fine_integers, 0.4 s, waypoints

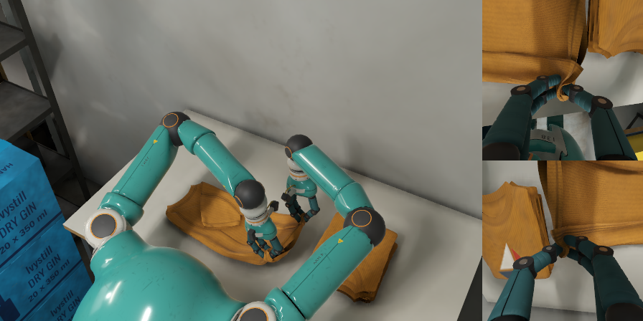R 518 -75 114, -9 -16 -98, -1 99 -16, 0, tips 0 -6 145, 12 9 147, -12 12 145. L 356 -68 116, 10 -16 -98, 0 -99 16, 1, tips 0 7 145, 12 -10 147, -12 -13 146. Camera -362 -589 1327, 55 46 -70, 60 -80 -5
51786,-7470,11386,58,-30429,2393,16,0,-650,14518,1151,940,14702,-1151,1212,14507,35602,-6770,11578,29773,170,1418,149,0,703,14524,1151,-1017,14686,-1152,-1295,14556

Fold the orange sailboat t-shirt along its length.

51769,-9752,14422,47,-30415,2515,0,0,2238,12600,1152,-1603,13355,-1151,-797,13560,35592,-9005,14571,29718,171,1377,0,0,-2208,12642,1151,1502,13352,-1152,839,13515
